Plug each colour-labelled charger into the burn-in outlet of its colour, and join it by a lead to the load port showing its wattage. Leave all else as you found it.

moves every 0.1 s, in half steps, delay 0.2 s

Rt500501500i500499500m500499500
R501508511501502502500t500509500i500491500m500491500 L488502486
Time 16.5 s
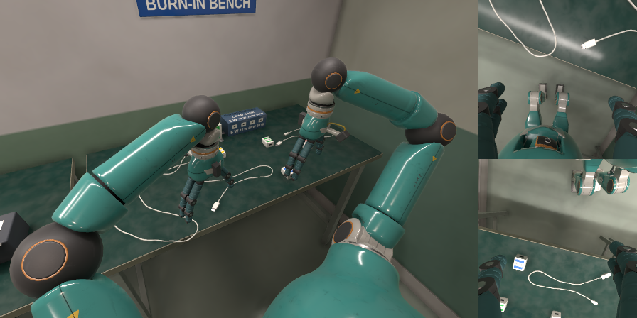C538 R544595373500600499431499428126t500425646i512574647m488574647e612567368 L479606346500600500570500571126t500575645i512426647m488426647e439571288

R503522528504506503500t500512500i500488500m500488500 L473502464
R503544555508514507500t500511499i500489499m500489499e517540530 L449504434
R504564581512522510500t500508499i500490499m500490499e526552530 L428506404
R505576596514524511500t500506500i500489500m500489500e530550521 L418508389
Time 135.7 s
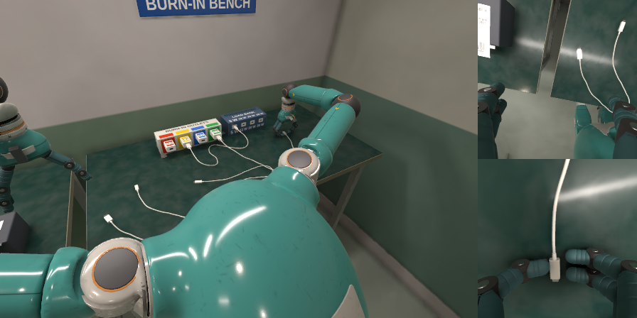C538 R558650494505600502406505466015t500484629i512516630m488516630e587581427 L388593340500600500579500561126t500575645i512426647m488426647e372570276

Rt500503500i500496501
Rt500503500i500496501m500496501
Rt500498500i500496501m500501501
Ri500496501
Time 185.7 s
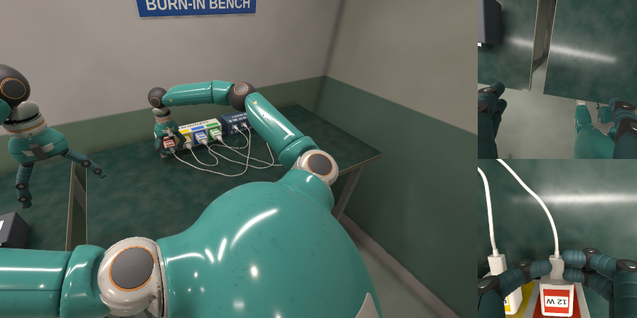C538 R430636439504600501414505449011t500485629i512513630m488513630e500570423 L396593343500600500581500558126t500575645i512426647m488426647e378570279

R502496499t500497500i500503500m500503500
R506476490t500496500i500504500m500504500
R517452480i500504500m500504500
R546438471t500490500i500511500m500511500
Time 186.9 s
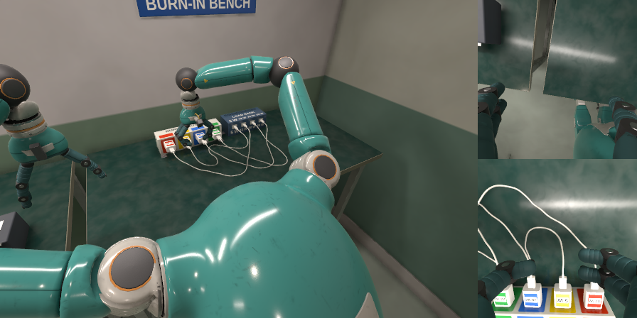C538 R464615426503600501414503449047t500467629i512531631m488531631e537551428 L396593342500600500581500558126t500575645i512426647m488426647e378570279

R509498500
hold
R500500500
hold
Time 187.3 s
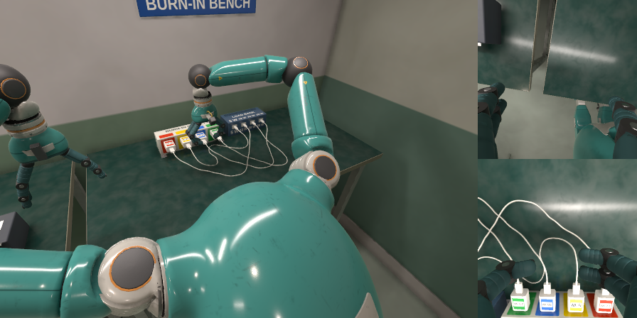C538 R469613425504600501414504449047t500467629i512531631m488531631e541552429 L396593342500600500581500558126t500575645i512426647m488426647e378570279

hold
hold
hold
hold
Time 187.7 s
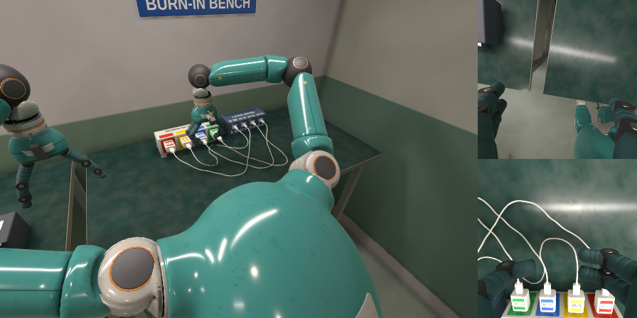C538 R469613425504600500414504449047t500467629i512531631m488531631e541552429 L396593342500600500581500558126t500575645i512426647m488426647e378570279

hold
hold
hold
hold
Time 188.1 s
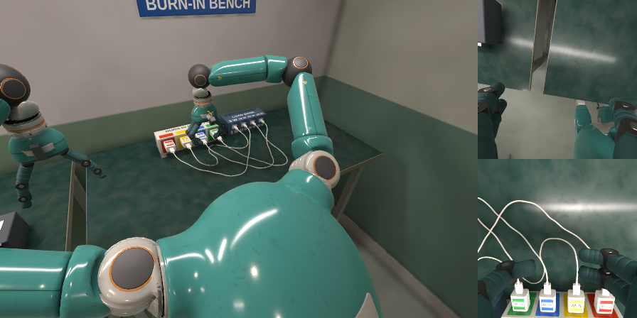C538 R469613425504600500414504449047t500467629i512531631m488531631e541552429 L396593342500600500581500558126t500575645i512426647m488426647e378570279

done
